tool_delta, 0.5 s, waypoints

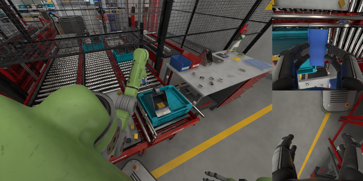R 433 676 -45, 0 100 0, -73 0 68, 126, tips 18 -74 147, 18 74 147, -18 74 147, -18 -74 147. L 42 495 578, 5 98 17, -36 -14 92, 44, tips 18 29 146, 18 -31 146, -18 -31 146, -18 29 146. Base. Head 43 46. Camera 773, 0 72 70, 100 0 0

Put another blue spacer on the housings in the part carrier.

R500500500500500500500 L358400449501497499486t500489497i500515496m500515497r500488497 B500500500
